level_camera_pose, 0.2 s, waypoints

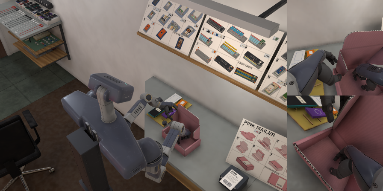R 172 1525 1199, -8 99 -11, 56 14 82, 14, tips 15 27 124, 15 68 125, 6 43 75, -10 40 66, -21 39 59. L 138 1423 1319, 42 77 -48, -76 0 -65, 42, tips 16 -20 124, 23 -77 125, 6 -77 125, -10 -40 62, -22 -40 55. Base. Camera 1545, -3 68 73, 100 5 0
R543881550492599489556514582014t500500500i500500500m500500500r500500500l500500500 L534856580542577452424500435042t500500500i500500500m500500500r500500500l500500500 B500500500

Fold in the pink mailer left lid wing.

R542885549490599486555517582027i500526501 L525855585542577451424500435040t499498500i500498500m500504500r500499503l501501503
